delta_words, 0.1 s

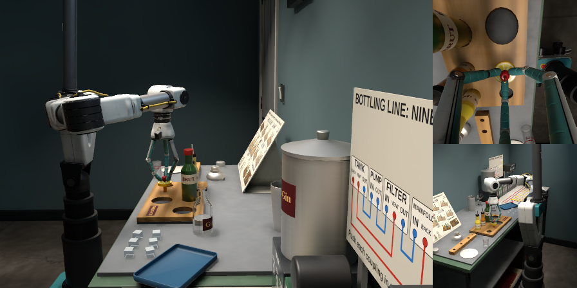R -192 395 1386, 0 100 0, -83 0 55, 15, tips 0 -14 199, 12 7 199, -12 7 198. Base. Camera 481, 0 19 98, 100 2 0

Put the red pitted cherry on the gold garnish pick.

R down 1 tipaway 0 open 2t500500500i501501500m499501500
